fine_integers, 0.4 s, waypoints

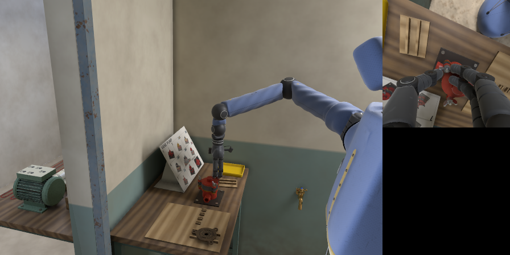R 717 -434 131, 0 0 -100, -40 92 0, 14, tips 0 -19 177, 15 18 178, -15 17 178. Base. Camera 295 1044 882, 35 -89 -30, -93 -37 1
71749,-43405,13082,-6414,30729,-16,1426,0,-1904,17657,1517,1844,17816,-1517,1698,17782,0,0,0

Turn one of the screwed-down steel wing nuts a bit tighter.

71749,-43839,12983,1613,31398,-58,1343,0,-1876,17718,1517,1613,17726,-1517,1796,17791,0,0,-2
